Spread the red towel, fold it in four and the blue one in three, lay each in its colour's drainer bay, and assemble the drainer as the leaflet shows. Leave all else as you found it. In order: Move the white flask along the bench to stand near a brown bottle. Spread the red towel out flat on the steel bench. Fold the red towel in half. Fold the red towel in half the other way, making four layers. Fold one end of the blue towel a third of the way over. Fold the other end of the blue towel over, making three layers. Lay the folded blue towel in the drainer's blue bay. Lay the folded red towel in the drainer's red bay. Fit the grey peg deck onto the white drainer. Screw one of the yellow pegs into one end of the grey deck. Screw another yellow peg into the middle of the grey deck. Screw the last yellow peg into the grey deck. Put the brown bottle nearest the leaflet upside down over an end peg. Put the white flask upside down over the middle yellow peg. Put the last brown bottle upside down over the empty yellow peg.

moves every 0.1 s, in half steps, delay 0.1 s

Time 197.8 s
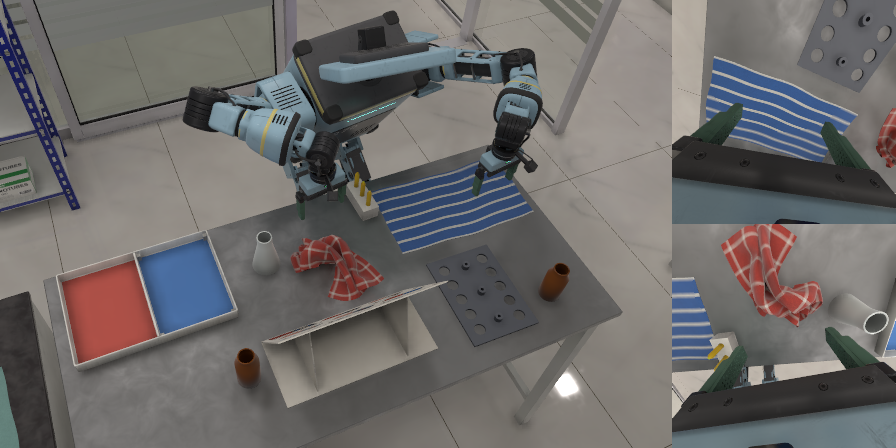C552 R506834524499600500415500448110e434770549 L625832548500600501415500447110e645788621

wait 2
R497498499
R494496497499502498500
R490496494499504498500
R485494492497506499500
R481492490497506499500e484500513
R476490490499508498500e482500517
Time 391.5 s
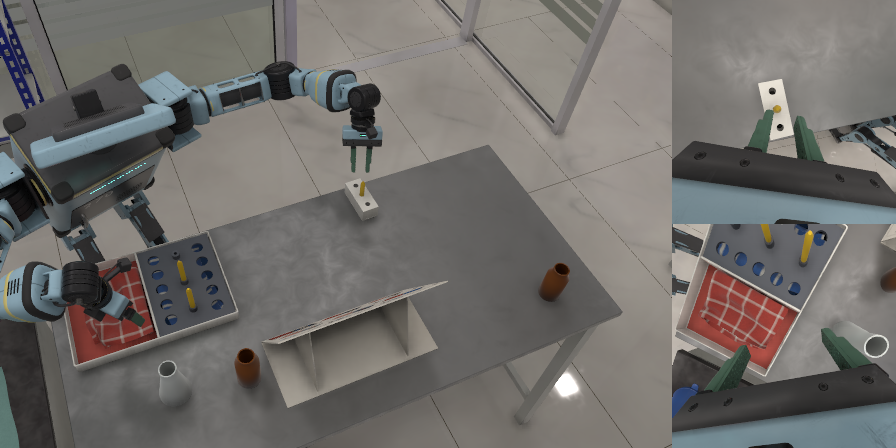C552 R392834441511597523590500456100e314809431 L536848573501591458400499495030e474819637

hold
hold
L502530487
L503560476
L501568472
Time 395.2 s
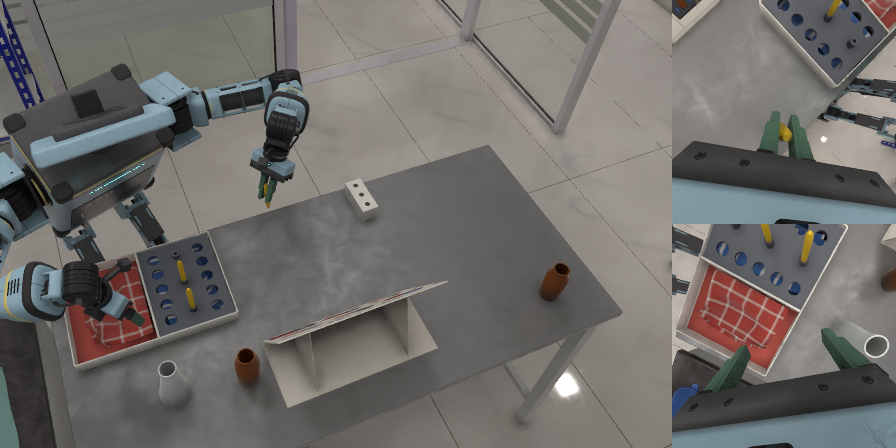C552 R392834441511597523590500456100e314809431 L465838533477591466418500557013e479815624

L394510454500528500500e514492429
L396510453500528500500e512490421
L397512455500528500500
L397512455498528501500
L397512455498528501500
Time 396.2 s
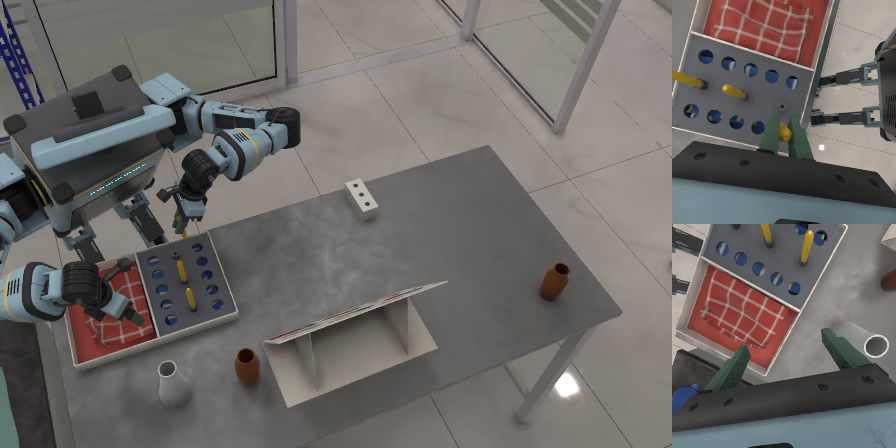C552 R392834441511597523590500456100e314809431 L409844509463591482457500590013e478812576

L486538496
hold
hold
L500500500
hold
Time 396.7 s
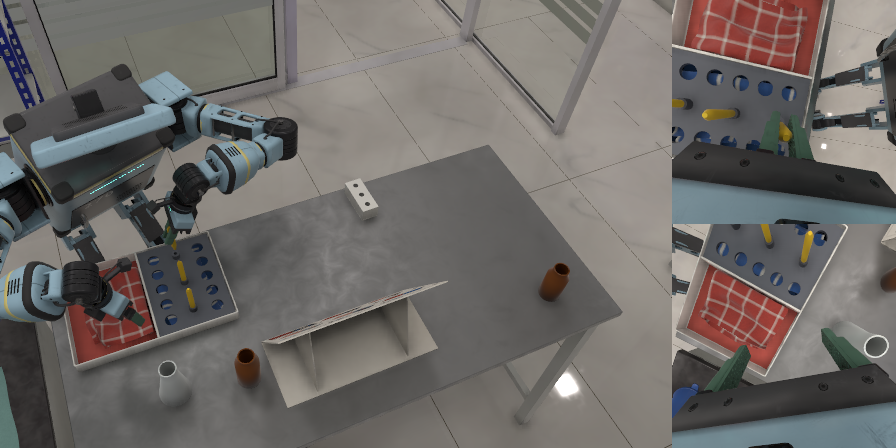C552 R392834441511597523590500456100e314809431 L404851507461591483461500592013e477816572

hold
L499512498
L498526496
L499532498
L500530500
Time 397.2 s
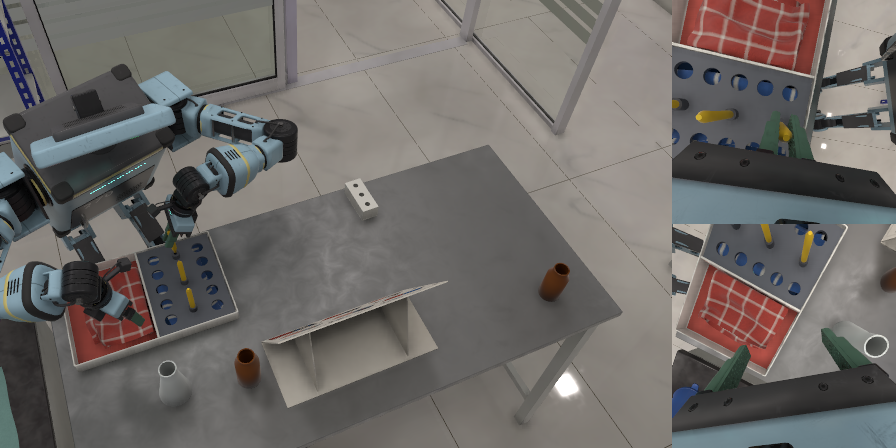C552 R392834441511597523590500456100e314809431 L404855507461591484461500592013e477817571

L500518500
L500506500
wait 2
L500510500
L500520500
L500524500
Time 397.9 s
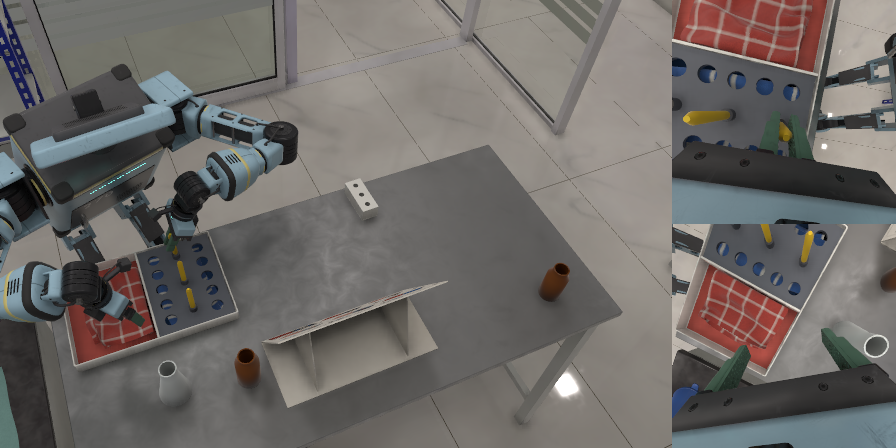C552 R392834441511597523590500456100e314809431 L404859507461591484461500592013e477820572

L500526500
L500528500
L500526500
L500512500
L500496500e499488498
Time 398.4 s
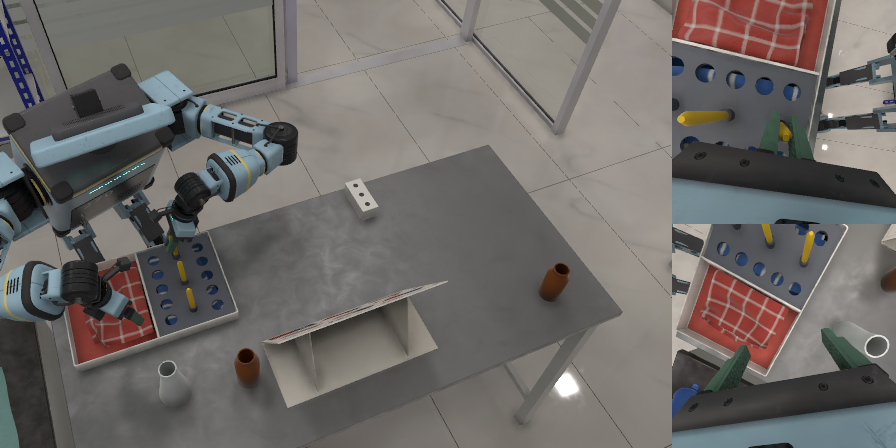C552 R392834441511597523590500456100e314809431 L404859507461590483461500592013e477821572

L500494500
L500494500
L500496500499500498500
hold
hold
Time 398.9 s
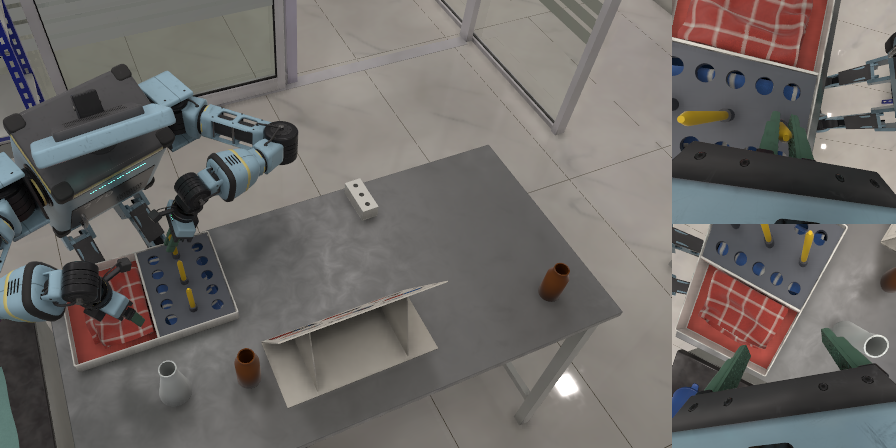C552 R392834441511597523590500456100e314809431 L404859507461591484461499592013e477820572

R521502498501516497500 L500502500
R542504498503532494500 L500508500499500498527
R551506498505536493500
R551506493505538493500 L502496499
R549504494503538494500 L508468502
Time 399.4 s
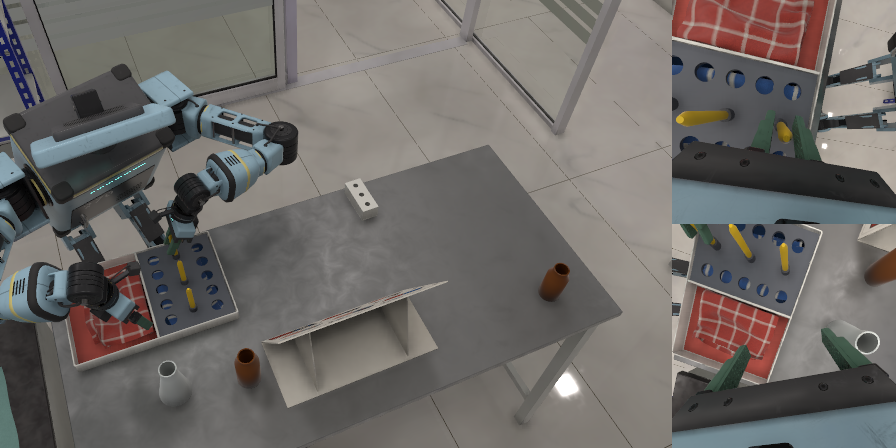C552 R399835440519596523581498441100e317809432 L404860507461591484461500592033e477820572

R549504494502538492500 L515442508
R550504496504538491500 L516426509
R550506496505536493500e518496504 L510422506e502480504
R551504493503536494500 L505416502
R551504493502538492500e513496502 L501418502e491444500
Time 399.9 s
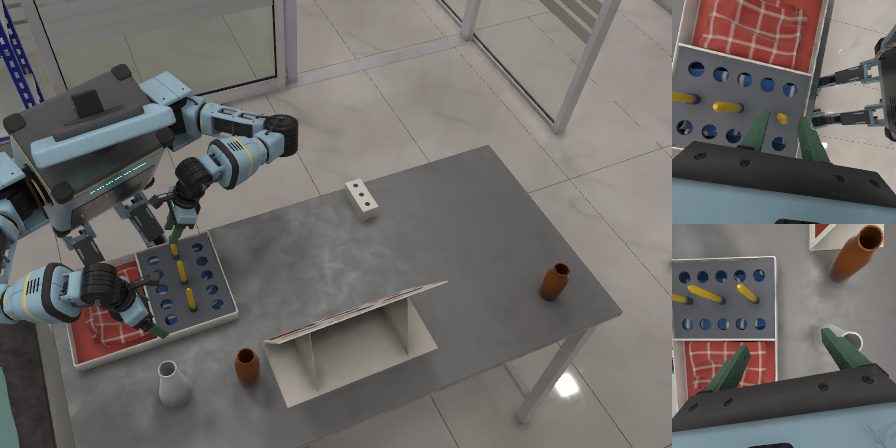C552 R414836439533593516552496415100e323809433 L407843508461591483461500592040e477813572

R549504494502538492500e522500504 L501446502e493450504
R547504495503538494500e523502506
R549506494505536493500e526500507
R548506493504536491500
R548504493502538492500
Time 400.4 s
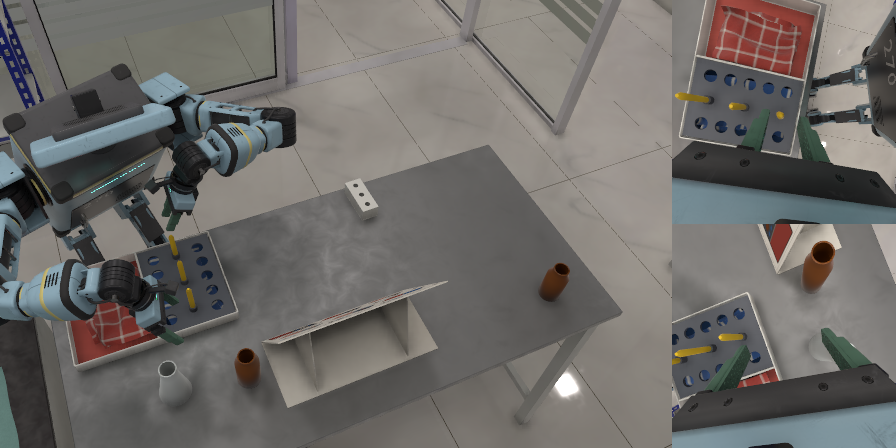C552 R426837437542590507523497403100e328809434 L407833508462591484461500592040e476806573

R548502493502538492500
R548504493503538494500 L500500500
R544504493503534494500
R528502497502522495500
hold
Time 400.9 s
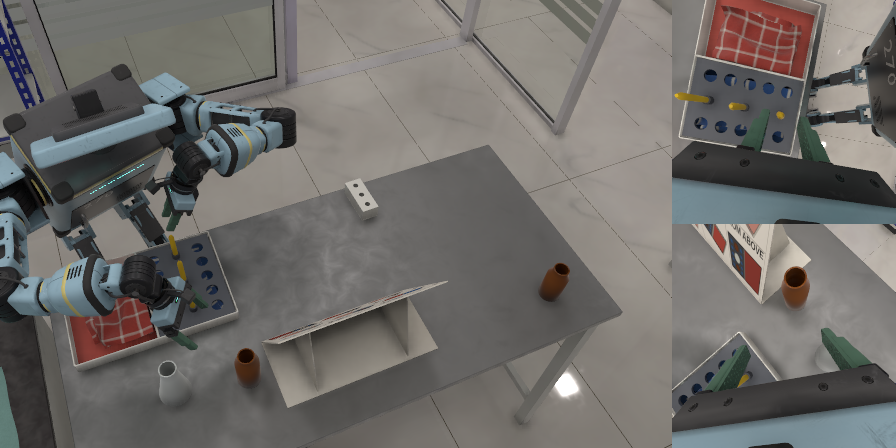C552 R439838435549587494488500401100e337809437 L407834508462591484461500592040e476807573

hold
R499500498
L500500500
B502504498
B504510493
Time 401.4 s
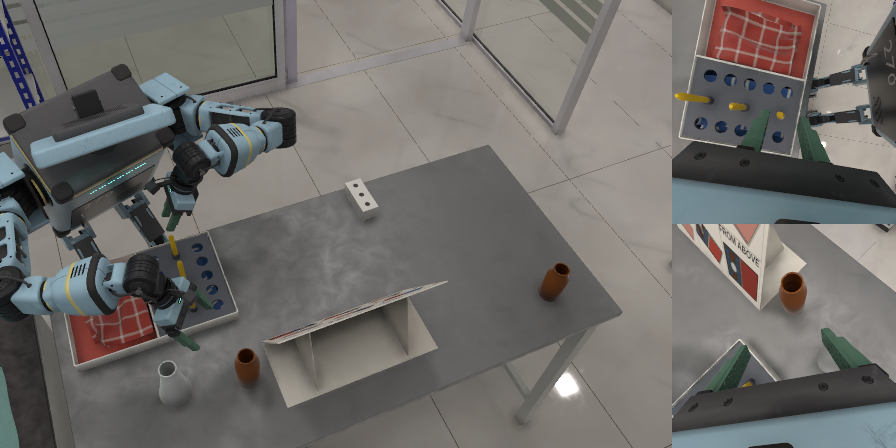C552 R440838435549587492485500401100e337809437 L407834508462591484461500592040e476807573

B507516488
B510522484
B513528481
B515531478
B516533477
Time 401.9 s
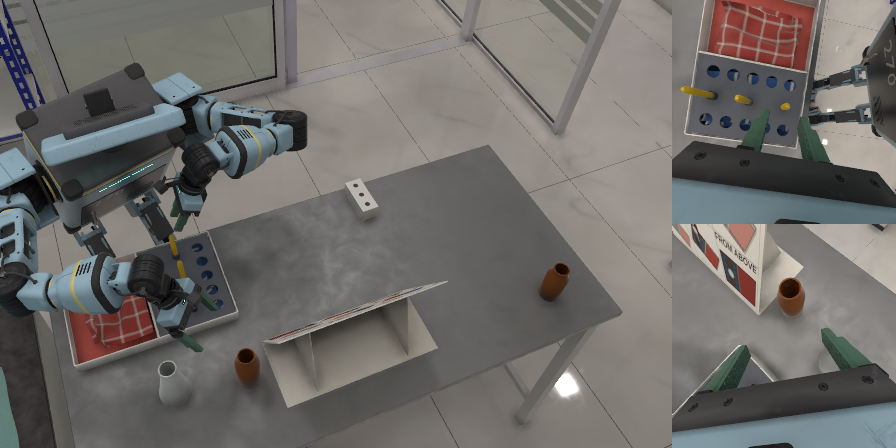C552 R444838433549586489480500402100e342809442 L415834508461591486466500594040e489807569

B517534476
B516534476
B515532477
B513529480
B511524483
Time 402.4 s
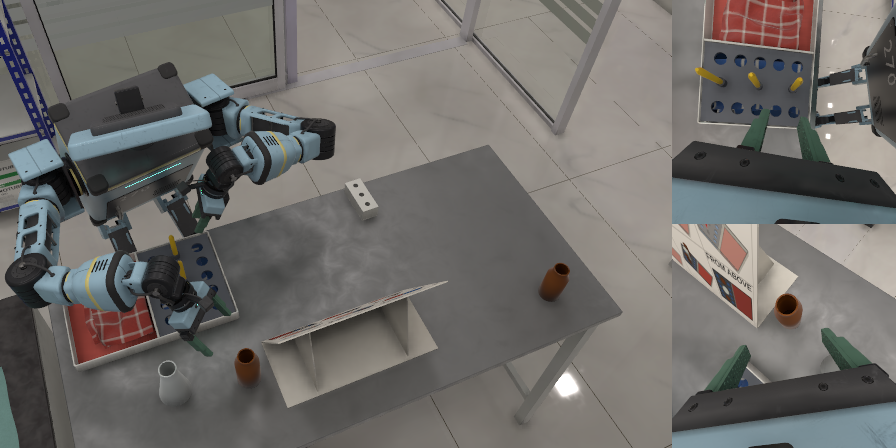C552 R450838431548587486472500404100e349809447 L428834508460591489474500596040e504807563

B509518487
B506512491
B503506496
hold
hold
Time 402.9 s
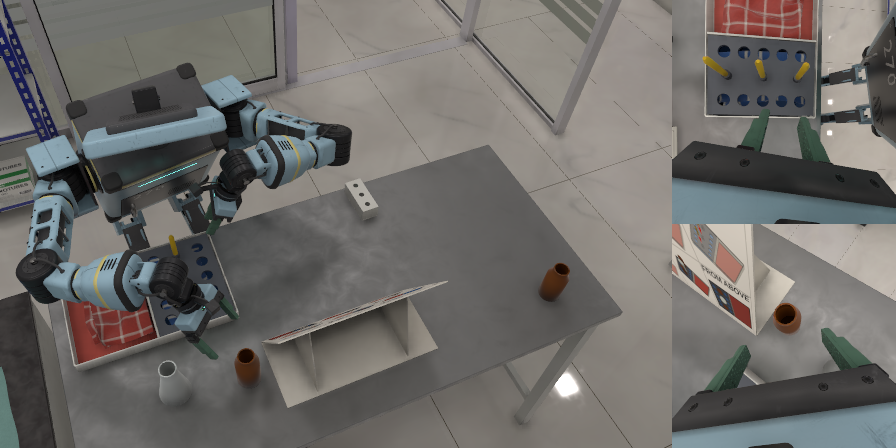C552 R453839429547587484468500405100e353809449 L434834507459591491478500598040e513807559

hold
hold
hold
R497514495
R494526492
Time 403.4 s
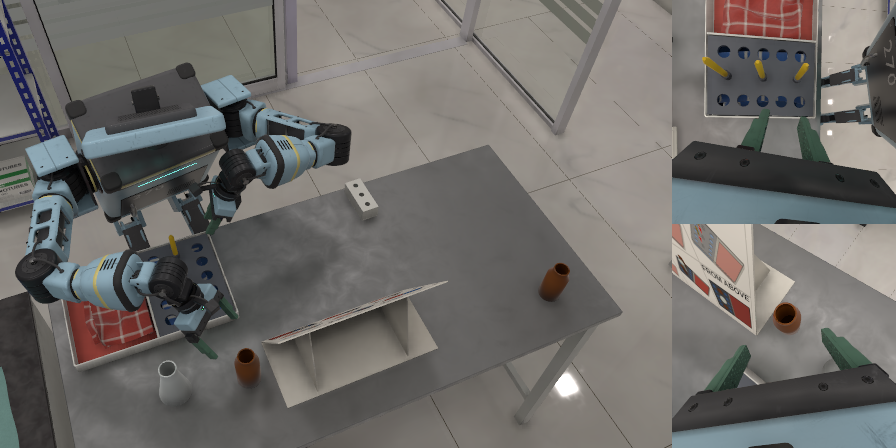C552 R453838429547587484468500405100e353809449 L434834507459591491478500597040e513807559

R494522494
hold
R500500500
hold
R504504498
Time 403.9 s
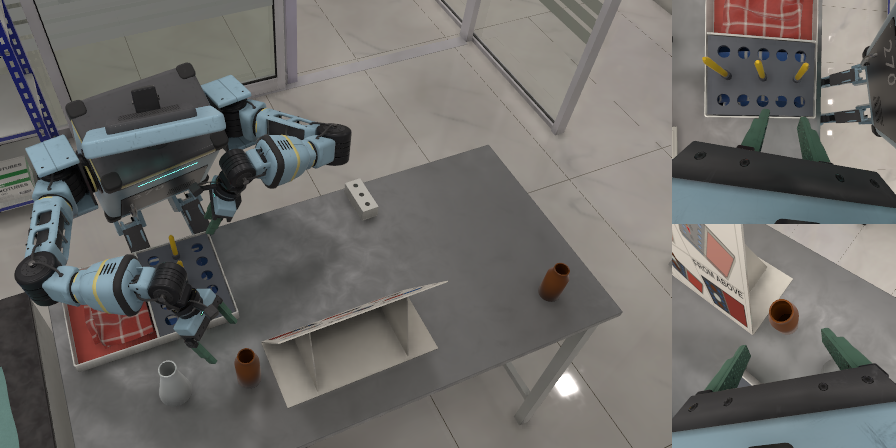C552 R452842428547587484468500405100e351811449 L434834507459591491478500598040e513807559

R524524490
R544548481500500500482
R552560479
R546556480
R537554485
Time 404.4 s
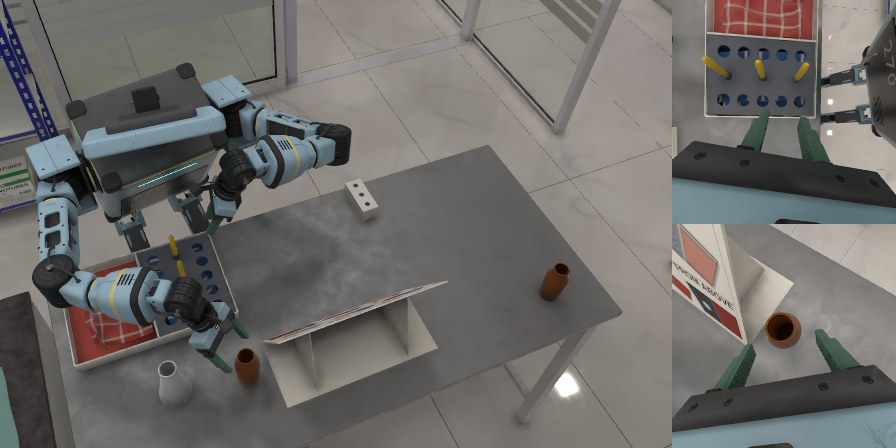C552 R461852424547587484468500405082e359815450 L434834507459591491478500597040e513807559

R530552489
R529552491500502500500e529518512
R527548490
R517528493
R506510499
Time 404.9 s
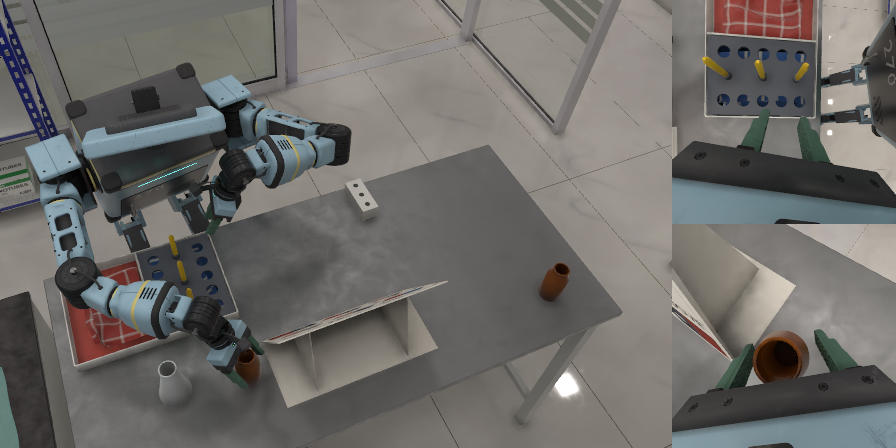C552 R469865421547587484467500406082e369821453 L434834507459591491478500597040e513807559

hold
R498500501500500500460
R500500500500500500460
R500500500500500500460
R500500500500500500460
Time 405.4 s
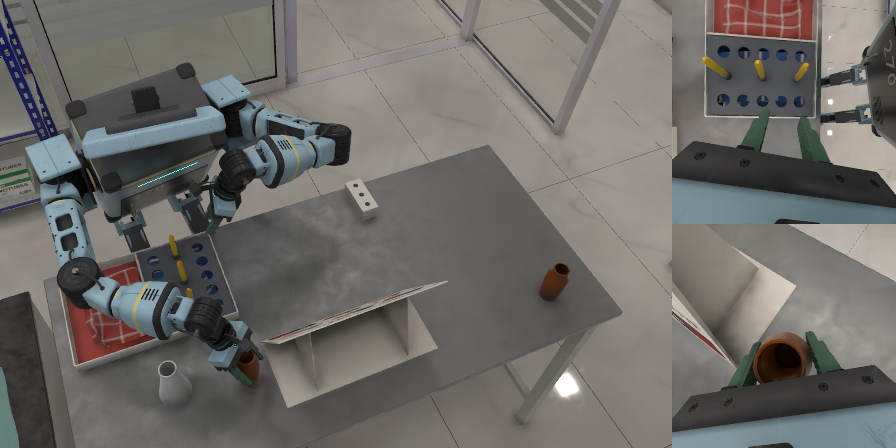C552 R469866421547587484467500406058e370822453 L434834507459591491478500598040e513807559

R500500500500500500490
R500498500500500500490
R500498500500500500490
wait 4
R496464505503502501500 L512492501509486500540
R490430512508508502500 L523486501518474500540
R481422524516516505500 L528482501520468499540
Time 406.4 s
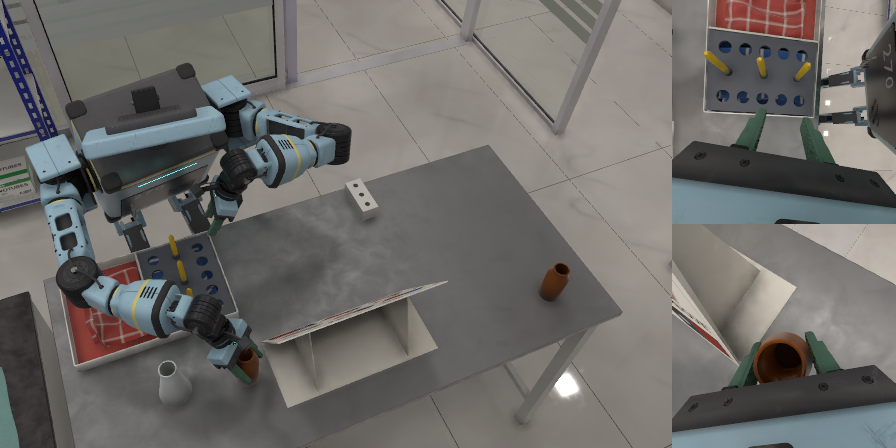C552 R469861422547587484466501406058e369821453 L436832507460591492471496596055e513806559

R474440536524522507500 L528484501520468499537
R471450538527524508500 L529484498520468499500
R469458539527524508500e486470499 L527484499521468498500
R469462539527524508500 L528482501521468498500
R471460538527526508500 L526482502520468499500
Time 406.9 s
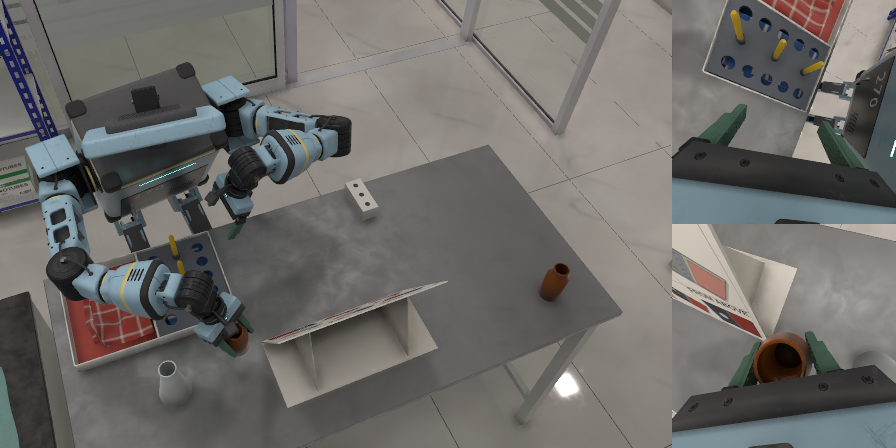C552 R461846431539592495447518417058e367812453 L443828507463593498444480580100e513802561

R471462540530526509500 L528484501520468499500
R471460540528524510500 L528482501520468499500
R471460538527524508500 L527482499520468499500e498482510
R473460539526524507500 L525482500521468498500e498482508
R475464538528526506500 L525482500521468498500e497482506
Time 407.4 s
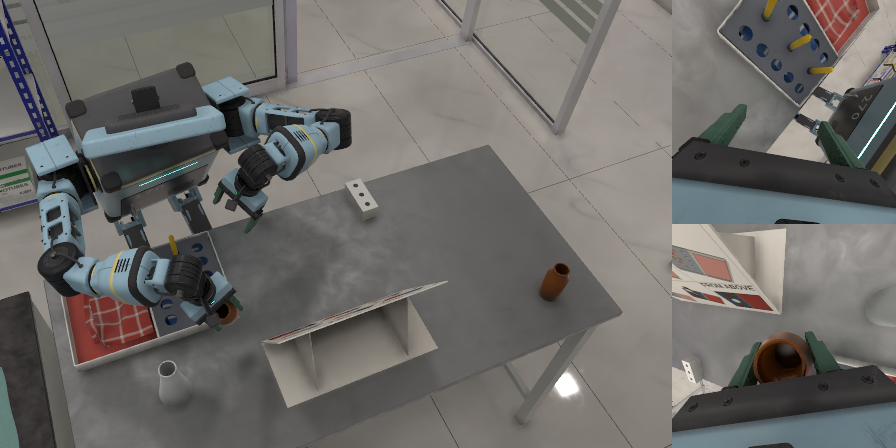C552 R454835442532594510427532439058e364807453 L451823507464593504423468555100e513797564

R477464537529526503500 L528482501520470499500e497484506
R479468534528524501500e476494493 L528484501521468500500e498486508
R485470531529524498500e474496493 L525484500521468500500
R490472528527526495500 L524482499520468499500
R491478525526526493500 L524484499519468501500
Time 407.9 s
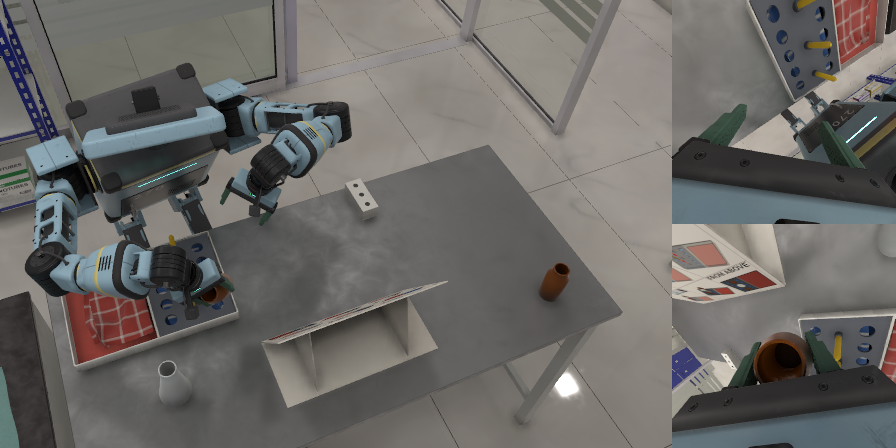C552 R448826451536590526416543468058e359805451 L458819507462592511411460523100e512793565

R493480522526526489500 L522486495518468504500
R497484520525526487500 L521488493516468505500
R502486517524526485500 L518488491514466506500
R505488513523524483500 L516488492514466509500
R506492511522524482500 L514492488513466511500
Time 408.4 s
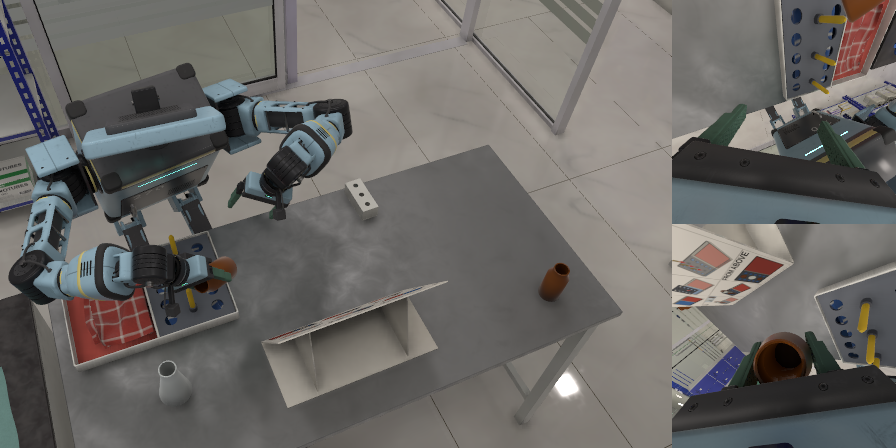C552 R448822457555576534419558503058e348810448 L464815506453588512412455485100e513792567

R507492510521526480500 L512494484509466513500e507502514
R508494507519526481500 L510496481506466515500e509504518
R510494506519524481500 L508496480505466518500e510506519
R510494506519524481500 L507500478503466519500e512514518
R510494506518526479500 L506498477501468520500
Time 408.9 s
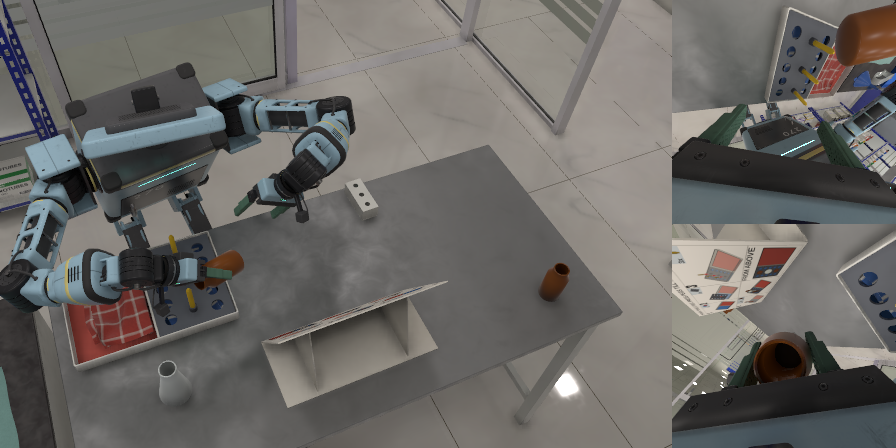C552 R450820459574560532432568529058e340816447 L466814501440580502427446458100e515793570

R509496504518526479500 L505500475499468519500
R507494505520526478500 L502502474497468520500
R506494503521526480500 L502502474498468522500
R508496502517524482500 L504502473498468522500
R505498502510514488500e485500501 L504502473497468520500
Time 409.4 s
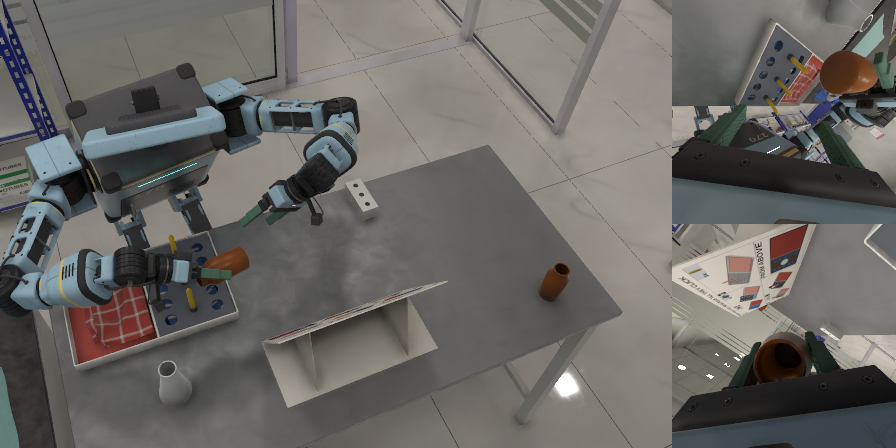C552 R452818460590539520456571556058e331822447 L467814494429568482453435440100e518799576

L505502475497468520500
L507502474498468522500
L507502474498468522500
L506502472497468520500e507508526
L507502474497468520500
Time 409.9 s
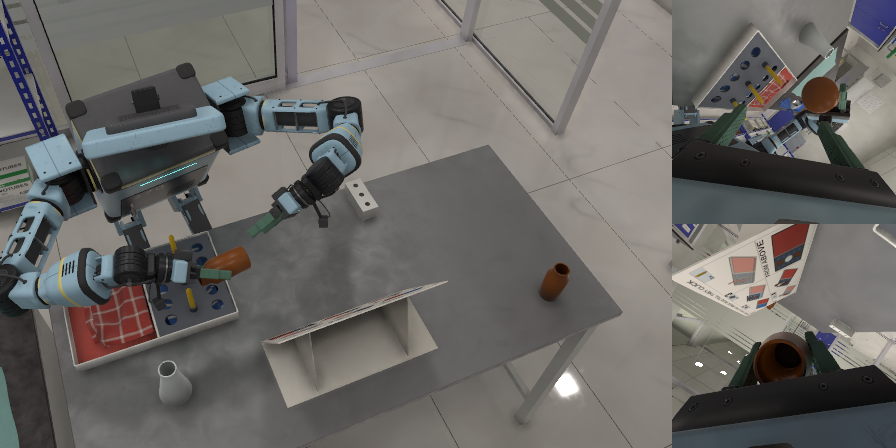C552 R453818460592536518461571559058e329822447 L468815487426553459486428432100e521804582

L507500474497468520500
L508502473498468522500
L508502473498468522500
L509504475497468520500
L509502475497468520500
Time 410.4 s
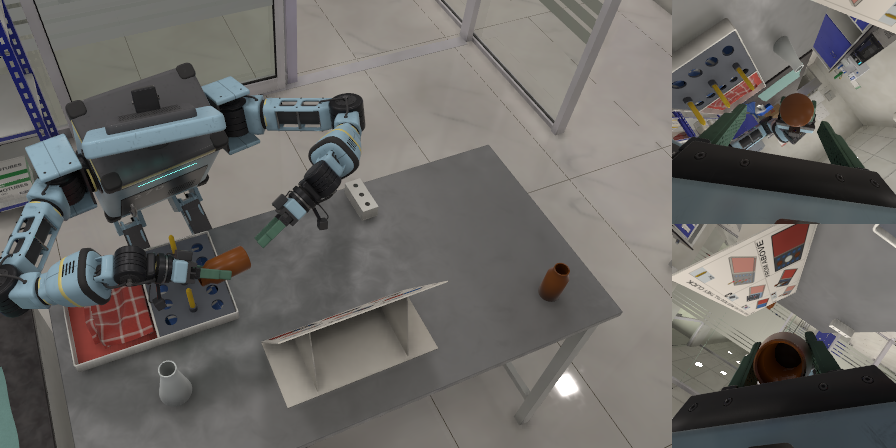C552 R453818460592536518461571559058e329822447 L470815480433539437520427434100e523806588

L508502477499470519500
L506502486499482512500
hold
L500500500498498501500
hold
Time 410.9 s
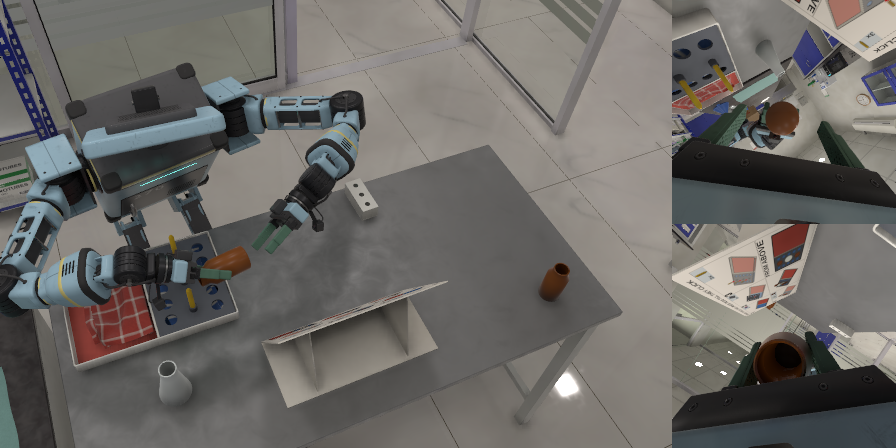C552 R453818460592536518461571559058e329822447 L471816476441531425538429440100e523806591

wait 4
L499502498
hold
hold
hold
L473496487
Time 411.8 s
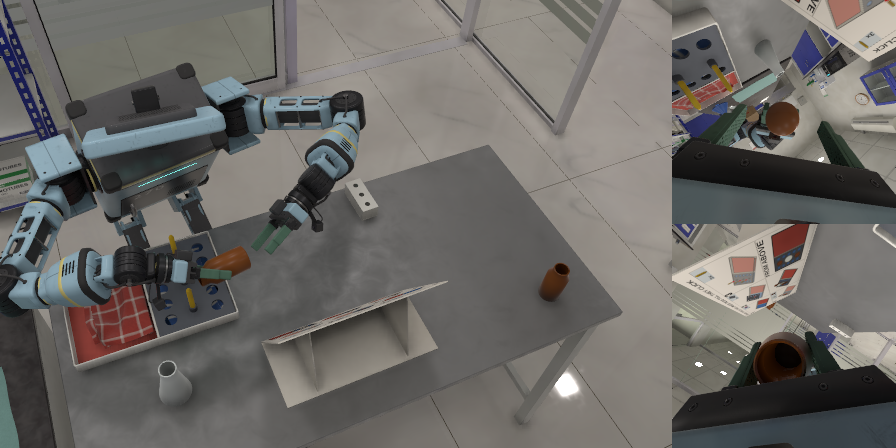C552 R453818460592536518461571559058e329822447 L471816476442531425539429441100e523806591

L447494472502500499482e487466459
L439496462e484460452
L451500463500500500500e485472454
L466508466e486484457
L474510468
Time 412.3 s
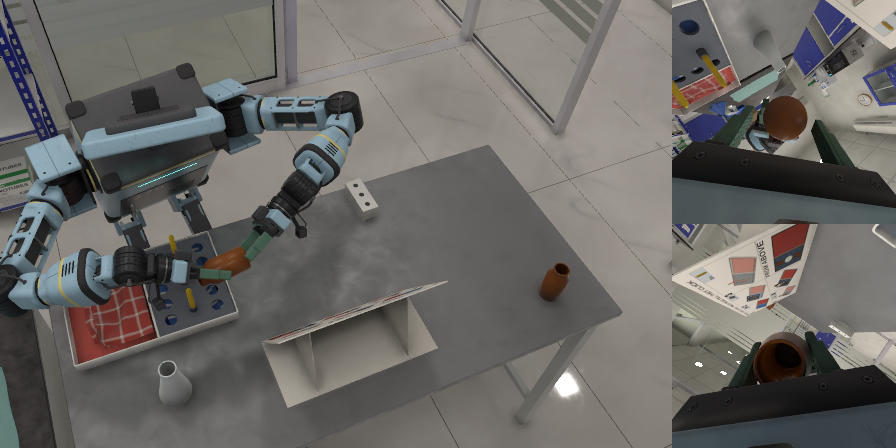C552 R453818460592536518461571559058e329822447 L460815469441531425538430440082e520800581

L485508481
hold
hold
L499500503500500500460
L498500501500500500460
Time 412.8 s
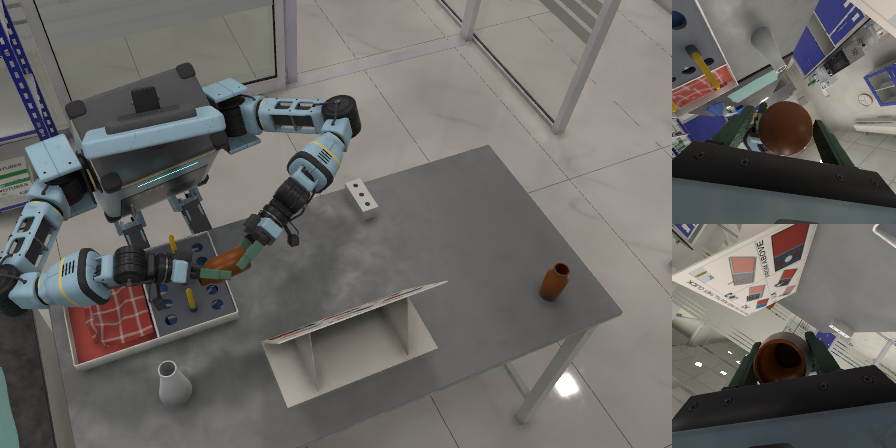C552 R453818460592536518461571559058e329822447 L457817465441531425539429441082e519799577

L499500498500500500460
L499500498500500500460
L498502501500500500490
L498502501500500500490
L500502500500500500490
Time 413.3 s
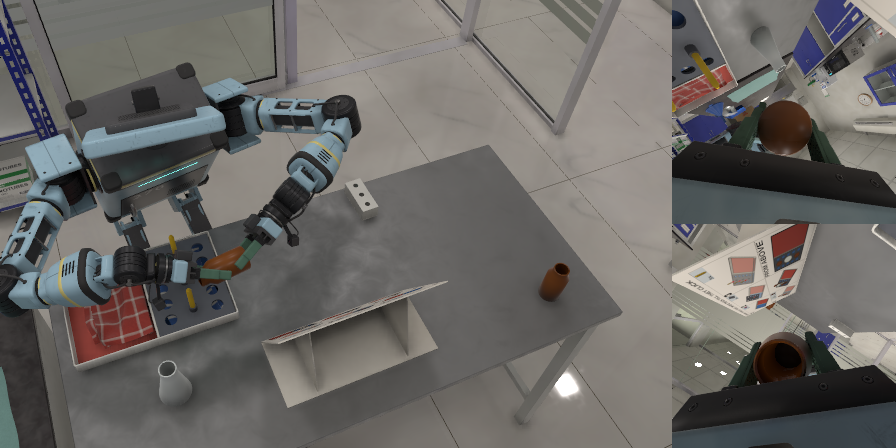C552 R453818460592536518461571559058e329822447 L456817464442531425539429441058e519799576

hold
hold
L497500499
hold
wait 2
R500498500502502499537 L500502500
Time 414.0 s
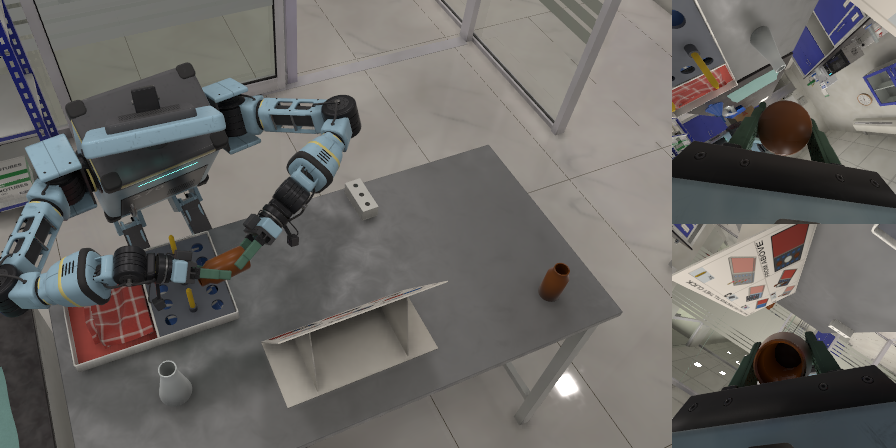C552 R453818460592536518461571559058e329822447 L456816464442531425539429441058e519799576

hold
L500500500
hold
R500502500
hold
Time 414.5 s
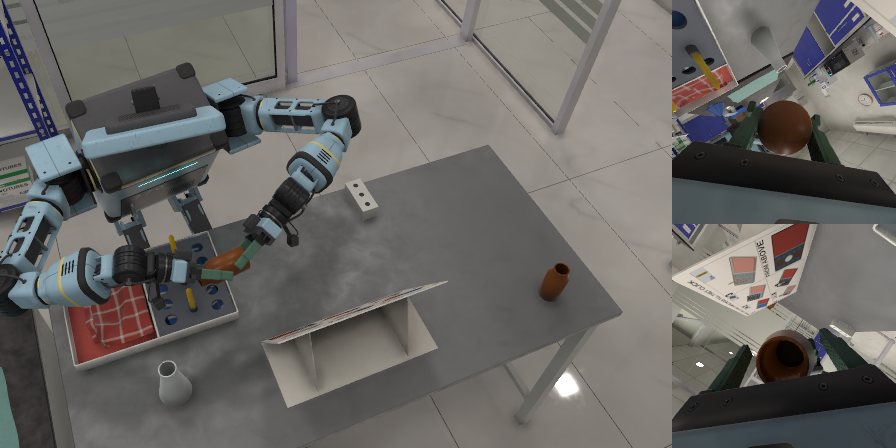C552 R453818460592536517462570560095e329821447 L456817464442531425539429441058e519799576

hold
hold
R476498490498500501500 L508500507501502497500
R437492470498500505500 L518500517503506494500
R423494457496504514485 L512502518505514488500
R442506458491506525500 L494504510508520480500
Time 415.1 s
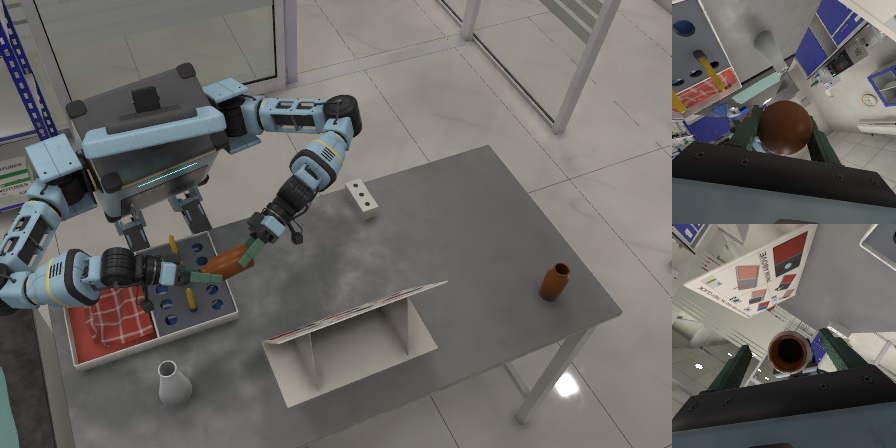C552 R444817456591538516460570559095e323822448 L459817467440534427534429438058e519800578

R470518464488508533500 L480506504510524476500
R485524467487510536500 L477506503511526474500
R491524471487510536500e524456499 L477506503511526474500
R491522471487510536500 L477504503511526474500
R489522472487510536500 L475506504511526474500
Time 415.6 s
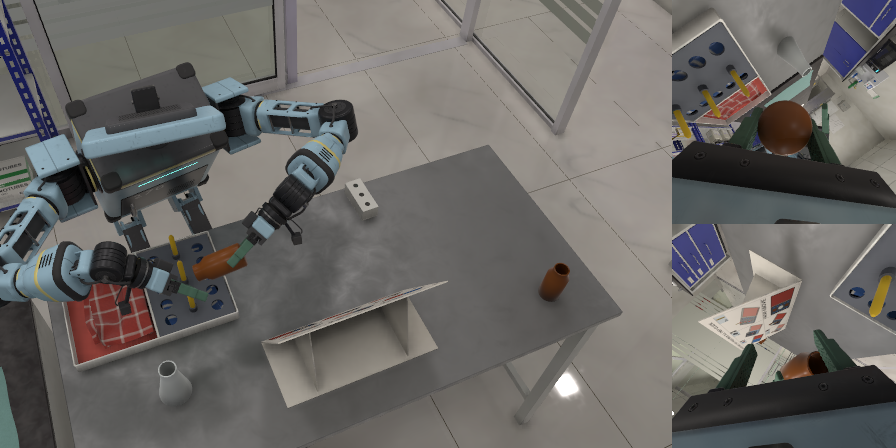C552 R437822447576565504444561556080e322814448 L454818468436554446503431428058e516797571

R489524472487510536500 L477508503512526476500
R489524472487510536500 L479506502511526474500e466470457
R489522470487510536500 L479504502511526474500
R487520471487510536500 L477504503508524473500
R487520471487510536500 L479504502507524474500
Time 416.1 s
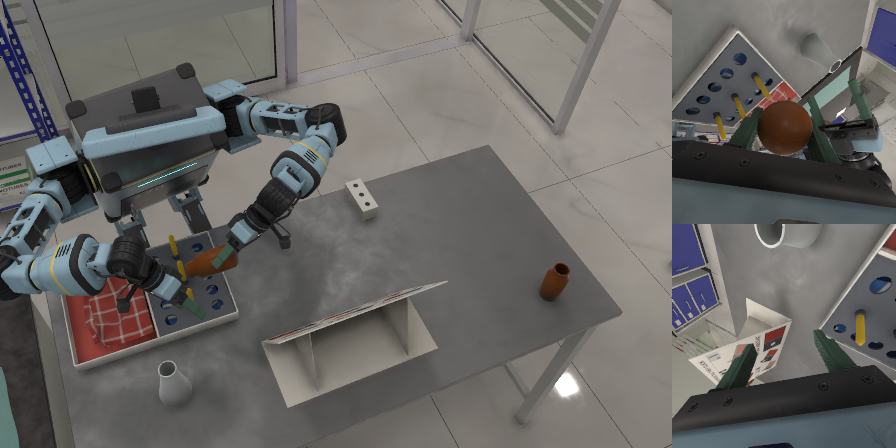C552 R434828439550586490431547556080e332805448 L448820469441574468469442425058e508791559

R488522473487508536500 L480504501504526473500
R488520473487508536500e546472510 L478504501501528472500
R488518473487510536500e548468513 L478504501499526473500
R487516471487510536500e552476513 L479504500498526474500
R487518471487510536500e552484513 L481504499493526474500
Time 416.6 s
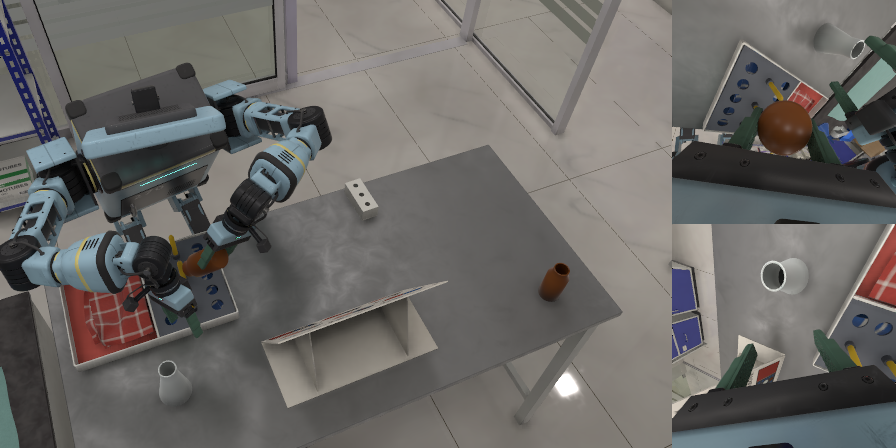C552 R430834430514596476423526558080e347797451 L442821469457588483436456437058e496784548

R488518473487510536500 L480502497490526473500
R486516473487510536500 L478504498489526474500
R486514473487510536500 L478502498488526477500
R488514473487510534500 L480502497486526478500e477480494
R488514473487508536500e556490525 L481502494484526479500
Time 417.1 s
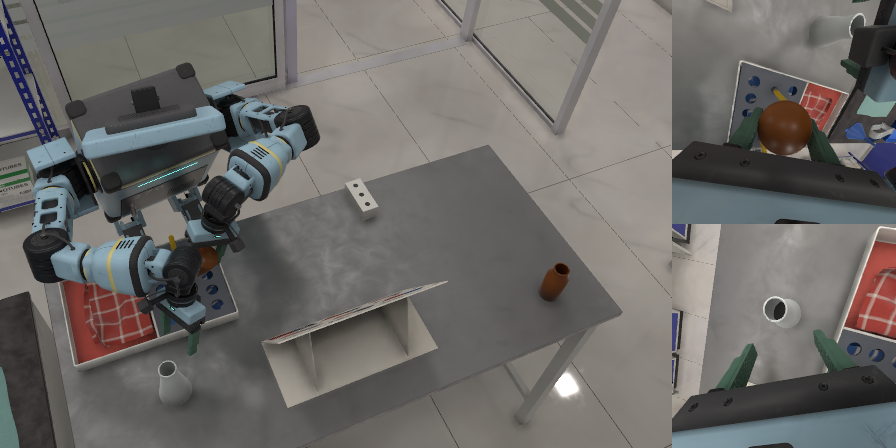C552 R427838424483593466423508563080e359795454 L437822469472594482416467457058e490781545

R485508481492498527500e533482519 L481500494482526478500
R486496494499482512500e493482504 L479500495482526478500
R481490503508470502500 L479500495482526478500e494504492
R480488506511466499500 L478500493483526480500e497508490
R481490508511466499500 L480500492481526481500
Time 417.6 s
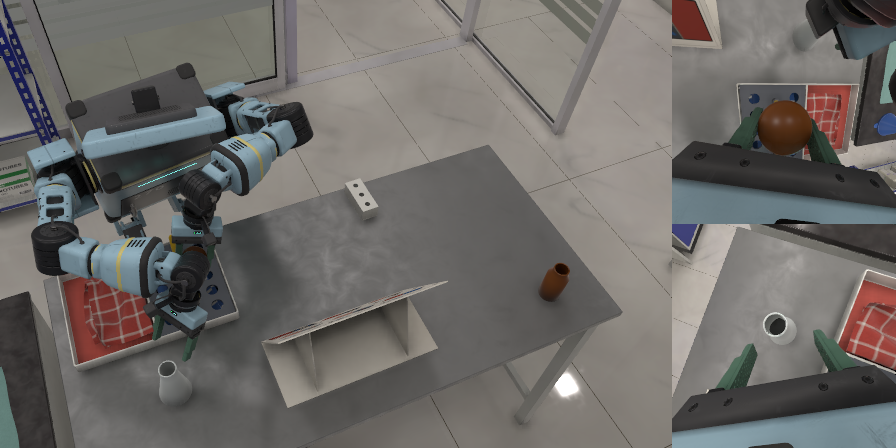C552 R422838421473589462415497552080e362792457 L431822467485595471403480485058e486777544

R482490512509466500500 L481500494481526481500
R479490516509466500500 L479500495483524480500e495508491
R475490518510466497500 L479498495482524478500e494510489
R472492519511466499500 L484500495484520483500e495502496
R470492525511466499500
